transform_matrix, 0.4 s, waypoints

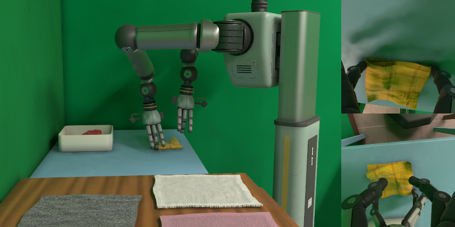R 358 76 86, 10 9 -99, -63 78 1, 37, tips 0 -28 145, 23 103 129, 0 27 146, -23 103 129. L 460 136 18, -9 -6 -99, 72 -69 -2, 114, tips 0 68 145, 23 -99 132, 0 -64 147, -23 -103 129. Base. Camera -614 1600 425, 55 -82 -15, -83 -56 0
right matrix: -0.770 -0.631 0.096 0.358 -0.625 0.776 0.088 0.076 -0.130 0.007 -0.992 0.086; gripper: 0.037; thumb: 0.000 -0.028 0.145; index: 0.023 0.103 0.129; middle: 0.000 0.027 0.146; ring: -0.023 0.103 0.129
left matrix: 0.685 0.723 -0.087 0.460 0.721 -0.690 -0.061 0.136 -0.104 -0.020 -0.994 0.018; gripper: 0.114; thumb: 0.000 0.068 0.145; index: 0.023 -0.099 0.132; middle: 0.000 -0.064 0.147; ring: -0.023 -0.103 0.129
base: 0.000 0.000 0.000

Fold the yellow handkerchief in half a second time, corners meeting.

right matrix: -0.770 -0.631 0.096 0.359 -0.625 0.776 0.088 0.076 -0.130 0.008 -0.991 0.086; ring: -0.023 0.102 0.130
left matrix: 0.686 0.722 -0.090 0.460 0.720 -0.692 -0.058 0.136 -0.104 -0.024 -0.994 0.017; gripper: 0.067; thumb: 0.000 0.049 0.148; index: 0.023 -0.094 0.137; middle: 0.000 -0.037 0.149; ring: -0.023 -0.094 0.136
